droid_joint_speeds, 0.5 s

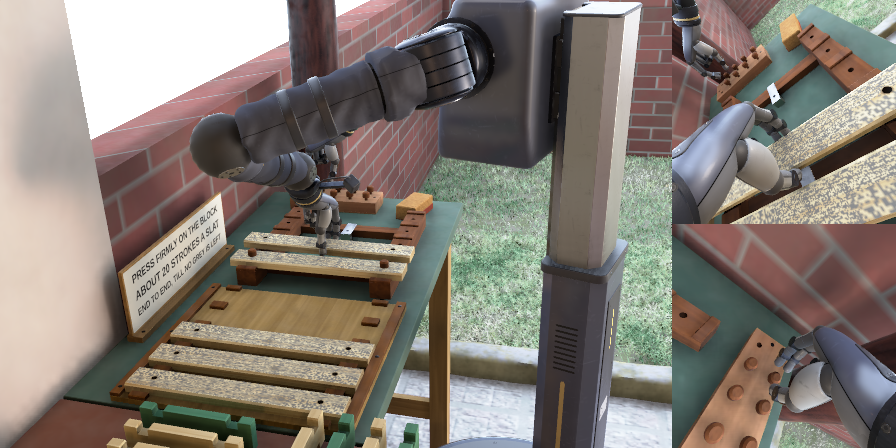R joints 58 47 -79 84 51 -42 31, 618 -245 57, 0 0 -100, 96 28 0, 23, tips 15 28 125, 24 66 125, 6 66 125, -10 41 65, -22 39 59. L joints 72 43 -111 113 56 -29 9, 397 64 46, 0 0 -100, -28 96 0, 44, tips 15 -16 124, 24 -76 126, 6 -76 125, -10 -43 56, -22 -41 51. Torso joints 774. Base. Camera -424 1211 691, 52 -76 -39, -83 -55 -5

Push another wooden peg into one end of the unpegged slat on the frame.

[-0.01, -0.03, -0.07, -0.07, -0.02, 0.08, 0.02, 1.00, 0.001, 0.016, -0.001, 0.000, -0.019, 0.000, 0.000, -0.020, 0.000, 0.000, 0.000, 0.000, 0.000, 0.000, 0.000, -0.03, -0.01, 0.00, -0.03, -0.02, 0.02, 0.00, 0.69, -0.004, 0.035, 0.008, 0.002, -0.020, 0.002, 0.001, -0.020, 0.004, 0.000, 0.000, 0.000, -0.002, -0.004, -0.001, -0.001, 0.000, 0.000, 0.000]
